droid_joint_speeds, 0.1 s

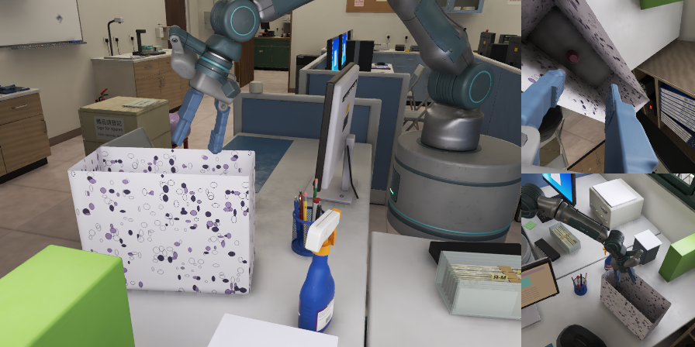R joints -42 43 69 -3 40 90, 618 522 319, 36 28 -89, 63 63 46, 66. Torso joints 244. Camera 272 1189 543, 25 -89 -37, -96 -27 1

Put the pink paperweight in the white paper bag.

[0.00, -0.35, 0.14, 0.03, 0.16, -0.04, 0.00, 0.000]
